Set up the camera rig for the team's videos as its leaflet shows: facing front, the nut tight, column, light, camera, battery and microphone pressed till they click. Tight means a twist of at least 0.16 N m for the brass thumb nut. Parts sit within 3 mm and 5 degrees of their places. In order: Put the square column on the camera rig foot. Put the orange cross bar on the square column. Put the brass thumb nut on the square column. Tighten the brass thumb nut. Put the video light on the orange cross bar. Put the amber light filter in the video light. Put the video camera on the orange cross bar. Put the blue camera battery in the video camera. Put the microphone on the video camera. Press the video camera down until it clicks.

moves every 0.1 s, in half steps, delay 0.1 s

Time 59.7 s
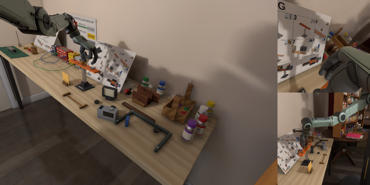C530 R427590494500600501599500486035t524529649i531583650m508583650r487549580e401524409

R507502467t494505499
R493502467t494501500
R481502474t496498501
R472502486t497495501
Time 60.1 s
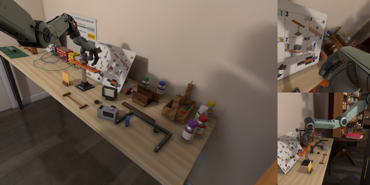C530 R428590488500600501599500486026t519538647i531583650m508583650r487549580e403535403

R470502498t499493501
R468502508t501490502
R470502516t503487502
R479502528t506485503
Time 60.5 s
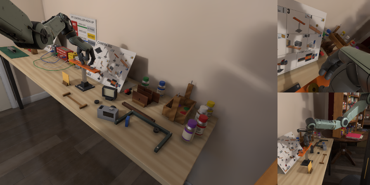C530 R423590487500600500599500486025t513539647i531583650m508583650r487549580e400536402

R490500535t509486503
R505500534t512494502
R518500524t508500500
R526498513t501505499
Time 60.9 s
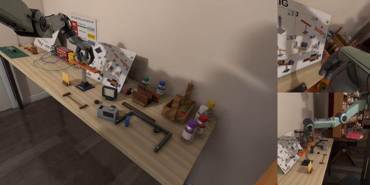C530 R421590493501600500599499486041t520523650i531583650m508583650r487549580e399526408

R527496504t498506499
R527498495t497506499
R524500485t496507499
R520502473t495508499
